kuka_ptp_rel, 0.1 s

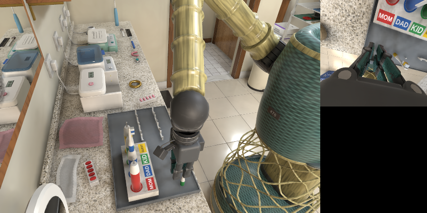R joints 133 8 55 102 -49 -61 74, 646 131 886, 1 -1 -100, -8 -100 0, 10. Torso joints 447. Camera 826 460 1428, -25 -73 -63, -95 32 1

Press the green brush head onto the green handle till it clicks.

GRIP(0.0)
